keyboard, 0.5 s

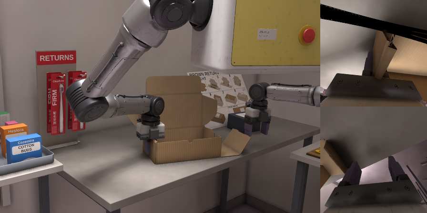R 421 430 1428, 0 100 0, 94 0 35, 70. L -22 464 1259, 0 100 0, 93 0 35, 9. Base. Camera 496, 1 23 97, 100 -4 0

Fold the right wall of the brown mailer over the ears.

R> f23 L> x2
